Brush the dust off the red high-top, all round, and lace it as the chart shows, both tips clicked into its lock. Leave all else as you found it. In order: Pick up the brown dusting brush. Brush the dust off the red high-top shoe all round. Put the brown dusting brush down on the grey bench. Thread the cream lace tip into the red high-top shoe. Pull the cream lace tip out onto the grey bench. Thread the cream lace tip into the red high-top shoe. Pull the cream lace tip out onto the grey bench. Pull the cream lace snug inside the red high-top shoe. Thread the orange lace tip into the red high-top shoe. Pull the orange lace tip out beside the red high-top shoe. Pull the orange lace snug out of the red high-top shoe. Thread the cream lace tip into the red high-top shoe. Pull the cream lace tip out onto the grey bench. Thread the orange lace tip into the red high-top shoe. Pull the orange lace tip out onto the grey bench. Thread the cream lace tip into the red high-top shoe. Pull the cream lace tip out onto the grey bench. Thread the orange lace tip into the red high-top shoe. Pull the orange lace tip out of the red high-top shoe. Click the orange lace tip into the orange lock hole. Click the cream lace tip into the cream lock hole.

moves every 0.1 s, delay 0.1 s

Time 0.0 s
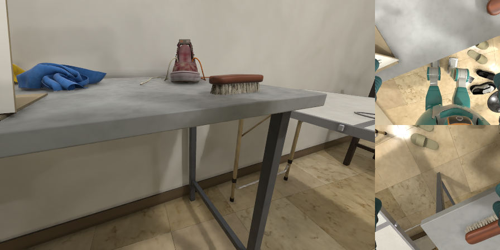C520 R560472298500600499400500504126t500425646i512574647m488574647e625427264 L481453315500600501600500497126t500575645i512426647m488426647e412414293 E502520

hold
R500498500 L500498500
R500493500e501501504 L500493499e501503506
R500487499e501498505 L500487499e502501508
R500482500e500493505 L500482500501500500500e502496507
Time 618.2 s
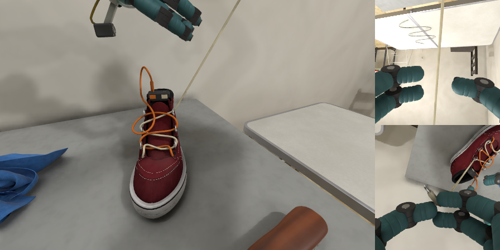C530 R533469329471590533436507423000t500491630i512507631m488502629e614424271 L504498327585553508490500600028t500523630i512478630m488478631e405467267 E488530

L512505499504493510500
L515508499505491512500
L519512501505492510500
L521516503504495507500e522481510
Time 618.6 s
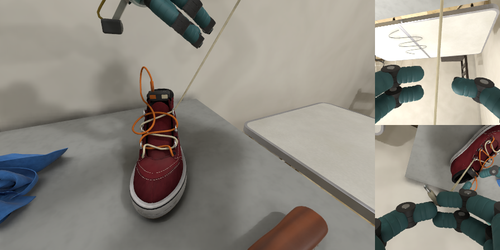C530 R533469329471590533436507423000t500491630i512507631m488502629e614424271 L508500327576562519481493598028t500523630i512478630m488478631e407457268 E488530

L521519506e523495511
L521518507500499501500
L516515506
L511511504
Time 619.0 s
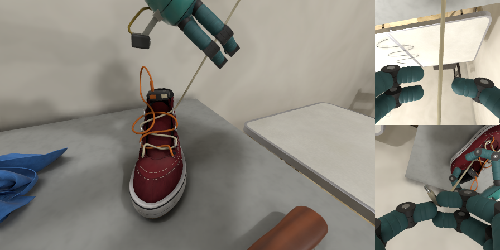C530 R533469329471590533436507423000t500491630i512507631m488502629e614424271 L516506329571566524478489597028t500523630i512478630m488478631e417454272 E488530

L505505502
hold
hold
Lt500497500i500504500m500504500
Lt500496500i500505500m500505500
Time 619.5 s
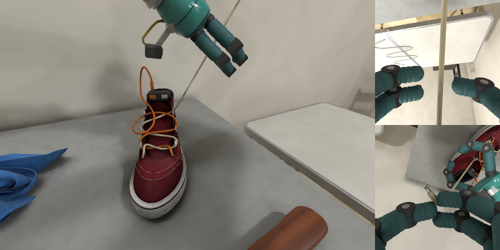C530 R533469329471590533436507423000t500491630i512507631m488502629e614424271 L520510331571566524477489597028t500523630i512478630m488478631e420456274 E488530

Lm500505500
Lt500496499i500505500m500505500
Li500505500m500505500
Lt500497500i500505500m500505500
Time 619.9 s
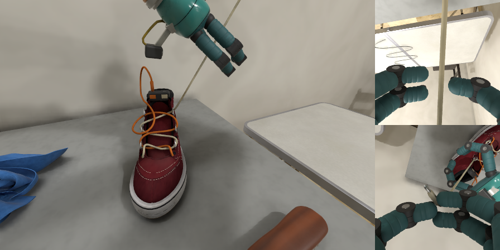C530 R533469329471590533436507423000t500491630i512507631m488502629e614424271 L520510331571566524477489597018t500519630i512484630m488484631e420456274 E488530

Lt500497500i500505500m500505500
Lt500496500i500505500m500505500
Lt500496500i500505500m500505500
Lt500496500i500505500m500505500
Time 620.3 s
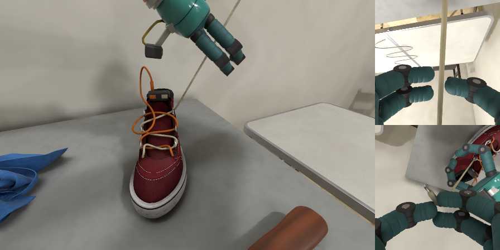C530 R533469329471590533436507423000t500491630i512507631m488502629e614424271 L520510331571566524477489597009t500515630i512490630m488490631e420456274 E488530

Lt500496500i500505500m500505500
Lt500495500
Lt500495500
Lt500495500
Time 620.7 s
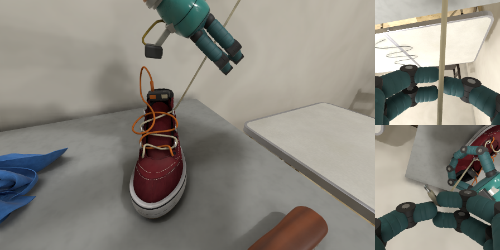C530 R533469329471590533436507423000t500491630i512507631m488502629e614424271 L520510331571566524477489597000t500510630i512495631m488495631e420456274 E488530

Lt500499499i500502499m500502499
Lt500494495i500506496m500506496
Lt500489491i500510494m500510493
Lt500487491i500511494m500511493
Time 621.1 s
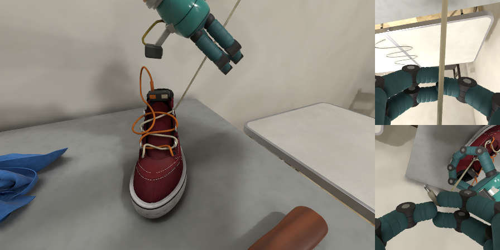C530 R533469329471590533436507423000t500491630i512507631m488502629e614424271 L520510331571566524477489597000t500507629i512497630m488497630e420456274 E488530

R501501500 Lt500493495i500506496m500506496
R505507500501497501500 Lt500498499i500502499m500502499
R512515501501494503500 Lt500502501i500498501m500498501
R521526502501491505500 L499499499t500503501i500497501m500497501
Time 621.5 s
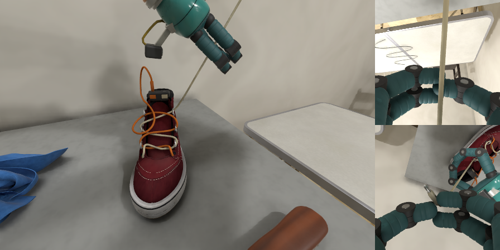C530 R534470329470589533437507422000t500491630i512507631m488502629e615425270 L520510331571566524477489597000t500504627i512499629m488499628e420456274 E488530

R526534503502489507500 L497497499i500498501m500498501
R524540503502490509500 L494493499t500501500i500501500m500501500
R519543502501493510500 L492491498t500494497i500506498m500506498
R512546501498496511500 L492492498t500488492i500511494m500511494
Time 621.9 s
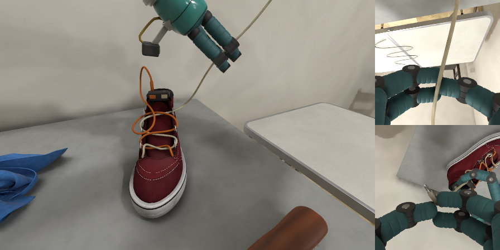C530 R543483330456585530448503415000t500491630i512507631m488502629e625433264 L519509330571566524477489597000t500507628i512497630m488497630e418455273 E488530

R506547501497499511500e507512497 L495495499501501500500t500485490i500513492m500513492
R499547501496500511500 L497498500
R491545499496501511500 L499499500500500500500m500511493
R484544498495501510500 Lm500511493
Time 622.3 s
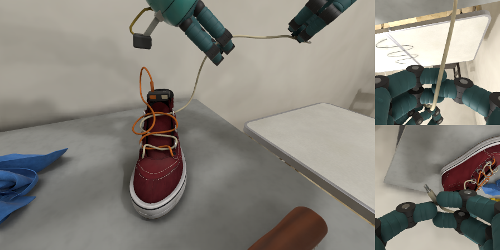C530 R546501330444579526451494413000t500491630i512507631m488502629e629440262 L517507330571566525478488597000t500503626i512501628m488501628e416454272 E488530

R477541498495501510500 Lt500488492i500511493
R471536498495501510500
R468530497496501509500e487518523 Lm500511493
R472522497496501507500e488515519
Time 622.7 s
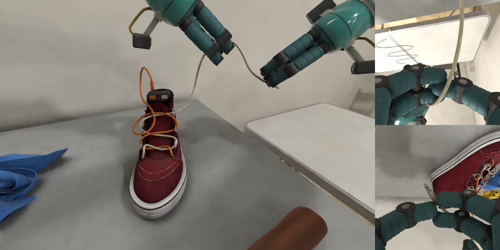C530 R536521329431570521452478415000t500491630i512507631m488502629e626448270 L516507330571566525478488597000t500503627i512501629m488501629e416454272 E488530

R481514498497501505500e491512513 Lt500488491
R490506499 Lm500512492
R497502499500500501500
hold
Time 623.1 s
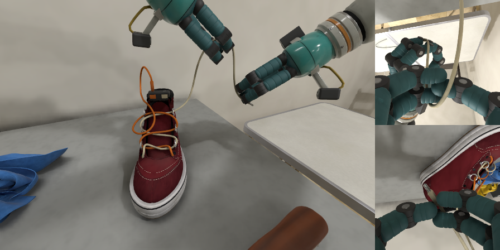C530 R527527328427565519453471417000t500491630i512507631m488502629e622453276 L516506330571566525478488597000t500503627i512501629m488501629e416454272 E488530

hold
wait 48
Rt500503498i500496498
Rt500501500i500499500
Rt500499500i500501500m500501500
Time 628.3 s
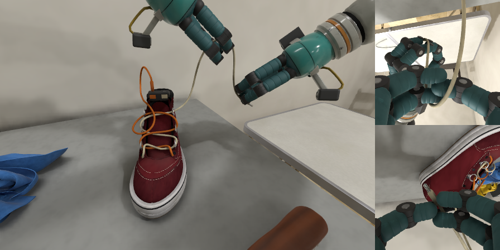C530 R527527328426565519453471417000t500491630i512507631m488502629e622453276 L516506330571566525478488597000t500503627i512501629m488501629e416454272 E488530

Rt500497500i500503500m500503500
Rt500496500i500504500m500504500
Rt500490500i500510500m500513501
Ri500510500m500514501
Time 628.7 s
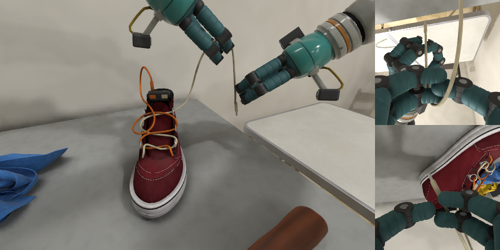C530 R527527328426565519453471417001t500488630i512510631m488504629e622453276 L516506330571566525478488597000t500503627i512501629m488501629e416454272 E488530

Ri500507499m500512501
hold
hold
hold
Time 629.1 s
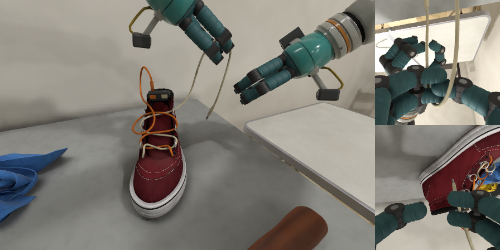C530 R527527328426565519453471417020t500480630i512518631m488517630e622453276 L516506330571566525478488597000t500503627i512501629m488501629e416454272 E488530

hold
hold
hold
hold
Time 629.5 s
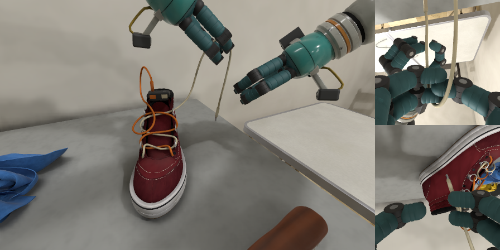C530 R527527328426565519453471417022t500480630i512519630m488519630e622453276 L516506330571566525478488597000t500503627i512501629m488501629e416454272 E488530

hold
hold
R500504498499500498500t500501500i500499500m500499500
R499508496498501496500
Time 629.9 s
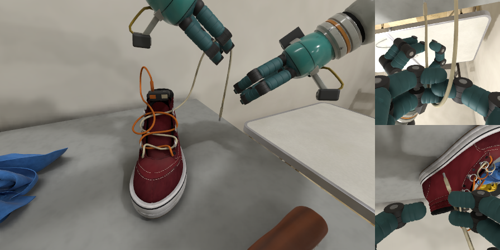C530 R527527328426565519453471417022t500480630i512519630m488519630e622453276 L516506330571566525478488597000t500503627i512501629m488501629e416454272 E488530

R498511493496502493500
R499515491495502490500
R499517490494502489500
R499518490494502489500
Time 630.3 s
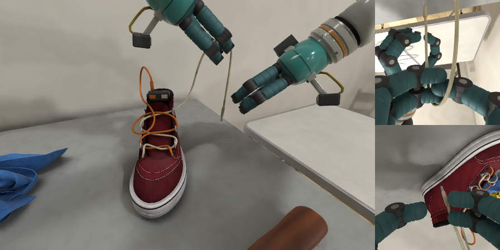C530 R527532325433573517449471419020t500481630i512518630m488518630e617448280 L516506330571566525478488597000t500503627i512501629m488501629e416454272 E488530

R499517490494503489500e471478516
R499516491495503489500e470480515
R499513493496502491500e477487511
R500509495497501494500e485494507
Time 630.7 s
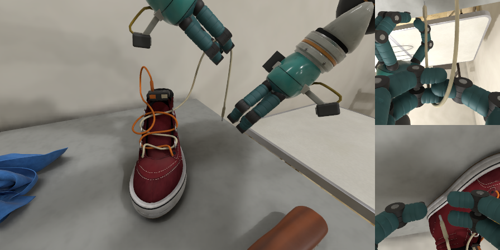C530 R527539321444582513442473423020t500481630i512518630m488518630e607440286 L516506330571566525478488597000t500503627i512501629m488501629e416454272 E488530

R501505497e493498504
R500501499500500499500e498499501
R500500500e499500501
Re500499500
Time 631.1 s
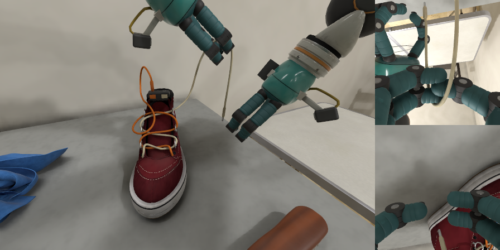C530 R527542319451587511439475425020t500481630i512518630m488518630e603439288 L516507330571566524478488597000t500503627i512501629m488501629e416454272 E488530

hold
hold
hold
hold
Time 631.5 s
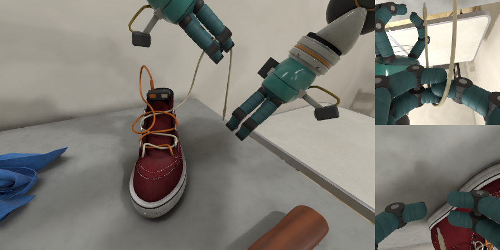C530 R527542320451586511439475425020t500481630i512518630m488518630e603438288 L516506330571566525478488597000t500503627i512501629m488501629e416453272 E488530

hold
hold
hold
hold
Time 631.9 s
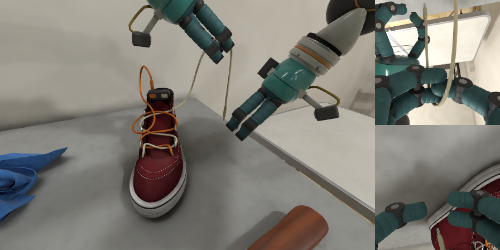C530 R527542320451586511439475425020t500481630i512518630m488518630e603438288 L516506330571566525478488597000t500503627i512501629m488501629e416454272 E488530

hold
hold
hold
hold
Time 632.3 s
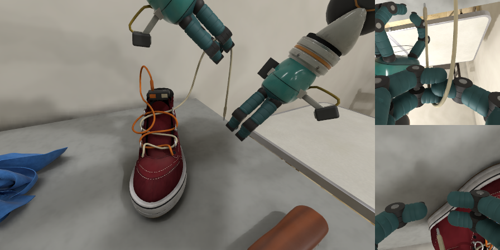C530 R527542320451586511439475425020t500481630i512518630m488518630e603438288 L516506330571566525478488597000t500503627i512501629m488501629e416454272 E488530

hold
hold
hold
hold
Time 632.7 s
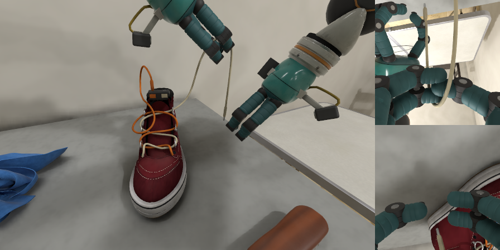C530 R527542319451586511439475425020t500481630i512518630m488518630e603438288 L516506330571566525478488597000t500503627i512501629m488501629e416454272 E488530

hold
hold
hold
hold
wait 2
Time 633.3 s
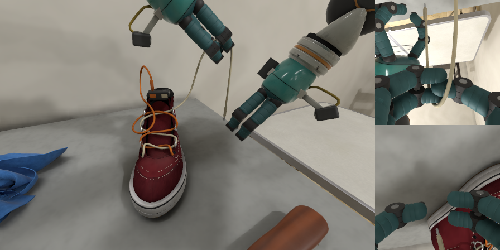C530 R527542319451586511439475425020t500481630i512518630m488518630e603438288 L516506330571566525478488597000t500503627i512501629m488501629e416454272 E488530

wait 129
R499498502t500501500i500499500m500499500
R497494503t500502499e502503499
R495489506500501500500t500500499i500500501m500500501e506503497
R493486508t500501500m500499500
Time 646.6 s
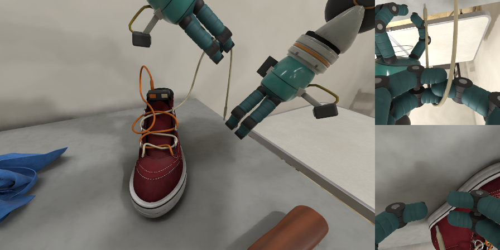C530 R526541320451587511439475425019t500481630i512517630m488517630e603439288 L516506330571566525478488597000t500503627i512501629m488501629e416454272 E488530

R492486508
R491487508500500501500i500499500
R491489509
R491493508
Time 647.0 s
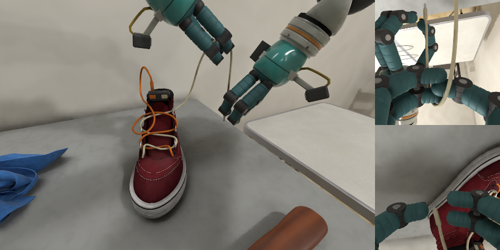C530 R523535324451586511439475425018t500482629i512518631m488517631e604439287 L516506330571566525478488597000t500503627i512501629m488501629e416454272 E488530

R491495507
R492495508
R494496506
R496498504
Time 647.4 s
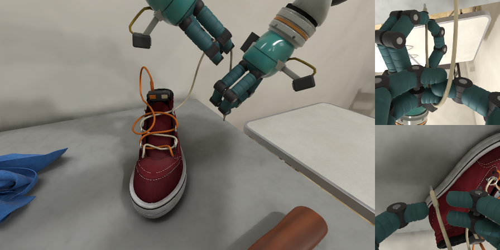C530 R519532327450586511439474425017t500482629i512517631m488517630e602440289 L516506330571566525478488597000t500503627i512501629m488501629e416454272 E488530

hold
hold
hold
hold
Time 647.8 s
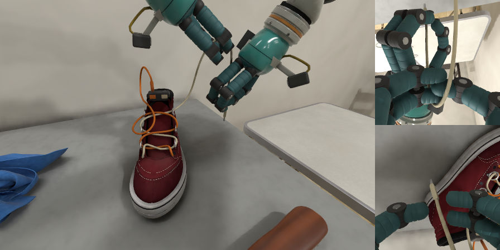C530 R518532328450586511439474425017t500482629i512517631m488517630e601440289 L516506330571566525478488597000t500503627i512501629m488501629e416454272 E488530

hold
R500499500
hold
hold
hold
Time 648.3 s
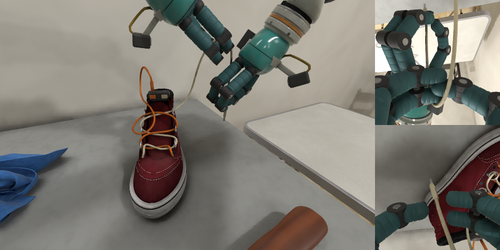C530 R518532328450586511439474425017t500482629i512517631m488517630e601440289 L516506330571566525478488597000t500503627i512501629m488501629e416454272 E488530

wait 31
R500503500
R500506500
R501507500500499500500
R501507500
hold
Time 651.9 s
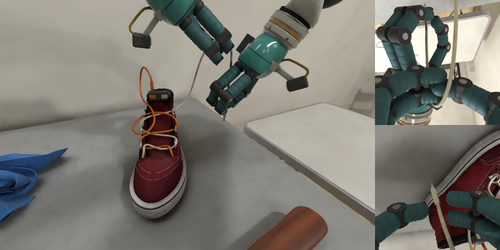C530 R519534328450586511439475425017t500482629i512517631m488517630e601441290 L516506330571566525478488597000t500503627i512501629m488501629e416454272 E488530

hold
hold
hold
hold
hold
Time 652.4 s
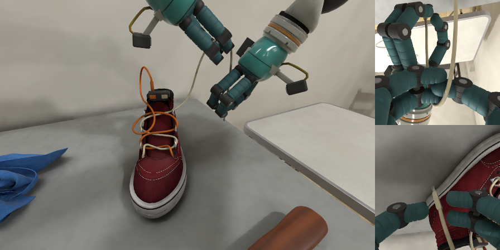C530 R519535328450586511440474425017t500482629i512517631m488517630e601442290 L516506330571566525478488597000t500503627i512501629m488501629e416454272 E488530

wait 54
Rt500501500i500498500m500498500
R500499500t500504500i500495500m500495500
Rt500504500i500495500
Rt500504500i500494500m500495500
Rt500504500i500494500m500495500
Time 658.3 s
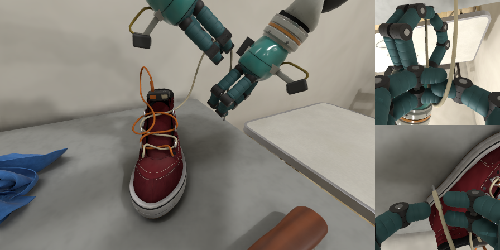C530 R519534328450586511440475425011t500485630i512513631m488513631e601441290 L516506330571566525478488597000t500503627i512501629m488501629e416454272 E488530

Ri500494500m500495500
Rt500504500i500494500m500495500
Rt500504500m500495500
Rt500500499i500499499m500499500
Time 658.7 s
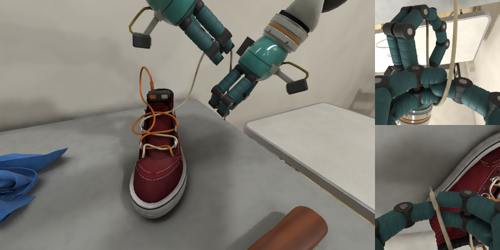C530 R519534328450586511440474425001t500489630i512507631m488508631e601441290 L516506330571566525478488597000t500503627i512501629m488501629e416454272 E488530

Rt500501498i500497498m500499499
Rt500504496i500495496m500498497
Rt500507496i500494496m500496497
hold
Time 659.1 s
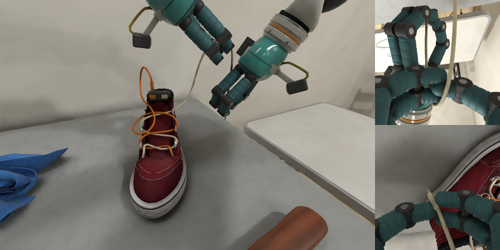C530 R519534328450586511440474425000t500490629i512506631m488505630e601441290 L516506330571566525478488597000t500503627i512501629m488501629e416454272 E488530

Ri500493497m500497499
Rt500505497m500497499
hold
Rt500506497
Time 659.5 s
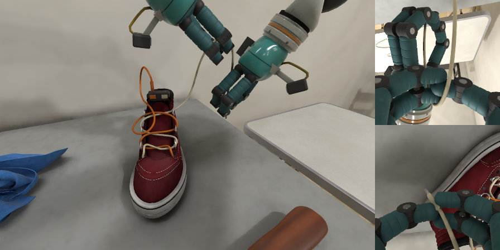C530 R519534328450586511440474425000t500492628i512505631m488502628e601441290 L516506330571566525478488597000t500503627i512501629m488501629e416454272 E488530

hold
hold
hold
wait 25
R507494500
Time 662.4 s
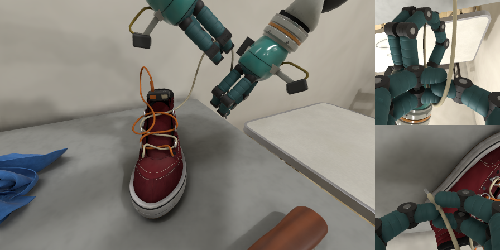C530 R519534328450586511440474425000t500493628i512505631m488502628e601441290 L516506330571566525478488597000t500503627i512501629m488501629e416454272 E488530

R514488501t500510494i500488493m500494497
R518485502t500514490i500485490m500491494e516494488
R516487501t500514490i500484490
R510492501t500514490m500492495
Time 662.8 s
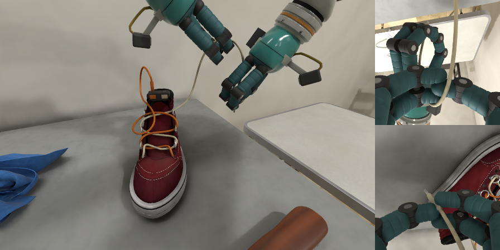C530 R523530328450586511439475425000t500494628i512505631m488500627e605440287 L516506330571566525478488597000t500503627i512501629m488501629e416454272 E488530

hold
R500500500
R500500500
hold
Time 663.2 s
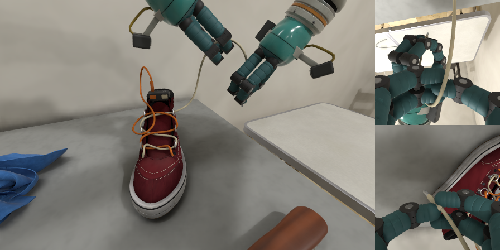C530 R526528329450586511440474425000t500495627i512505631m488499627e608440285 L516507330571566525478488597000t500503627i512501629m488501629e416454272 E488530

Lt500490493i500508495m500508495
Lt500501507i500496508m500496508
R500500500 Lt500534523i500460522m500461522
Lt500563519i500430516m500429516
Lt500560511i500441509m500441509
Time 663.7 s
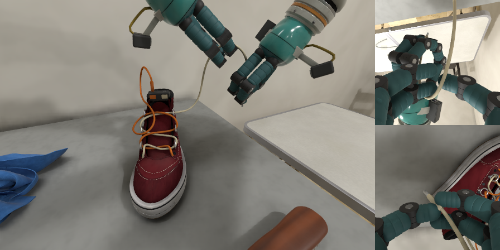C530 R526528329450586511440474425000t500495627i512505631m488499627e608440285 L516506330571566525478488597022t500520644i512480646m488481646e416454272 E488530

Lt500541497i500464497m500465497
Lt500518495i500483496m500483496
Lt500508497m500490497
hold
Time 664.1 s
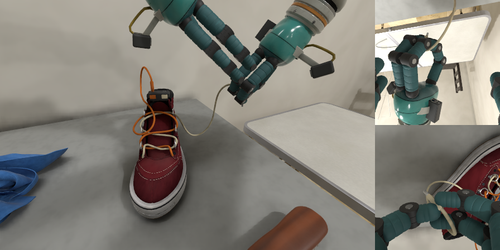C530 R526528329450586511440474425000t500495627i512505631m488499627e608440285 L516506330571566525478488597126t500573646i512429648m488430648e416454272 E488530

hold
hold
hold
hold
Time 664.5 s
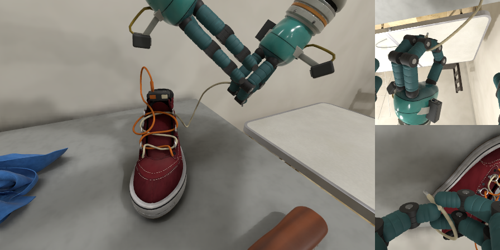C530 R526528329450586511440474425000t500495627i512505631m488499627e608440285 L516506330571566525478488597126t500575646i512426647m488426647e416454272 E488530

hold
hold
hold
hold
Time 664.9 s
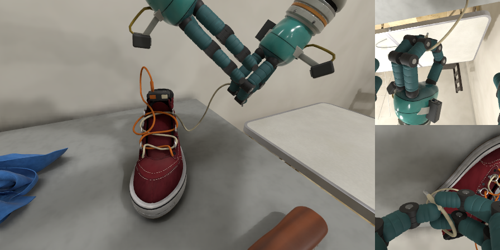C530 R526528329450586511440474425000t500495627i512505631m488499627e608440285 L516506330571566525478488597126t500575646i512426647m488426647e416454272 E488530

hold
hold
hold
hold
